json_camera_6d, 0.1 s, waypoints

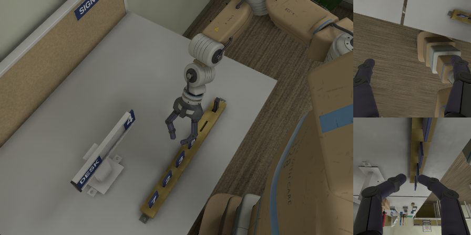R 6 65 1086, -24 80 55, 85 45 -27, 19, tips 0 -18 146, 0 17 147. L -95 336 570, 2 48 88, 28 -85 45, 126, tips 0 75 146, 0 -74 147. Base. Camera 1127, -1 -48 -88
{"right": {"position": [0.006, 0.065, 1.086], "rotation": [0.465, -0.404, 0.788, 0.851, 0.450, -0.271], "gripper": 0.019, "thumb": [0.000, -0.018, 0.146], "index": [0.000, 0.017, 0.147]}, "left": {"position": [-0.095, 0.336, 0.570], "rotation": [-0.960, -0.238, 0.146, 0.279, -0.847, 0.453], "gripper": 0.126, "thumb": [0.000, 0.075, 0.146], "index": [0.000, -0.074, 0.147]}, "base": [0.000, 0.000, 0.000]}

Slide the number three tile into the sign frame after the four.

{"right": {"position": [0.019, 0.101, 1.116], "rotation": [0.452, -0.397, 0.799, 0.866, 0.410, -0.286], "gripper": 0.020, "thumb": [0.000, -0.019, 0.146], "index": [0.000, 0.018, 0.146]}, "left": {"position": [-0.095, 0.335, 0.570], "rotation": [-0.960, -0.239, 0.145, 0.279, -0.846, 0.453], "gripper": 0.126, "thumb": [0.000, 0.075, 0.146], "index": [0.000, -0.074, 0.147]}, "base": [0.000, 0.000, 0.001]}
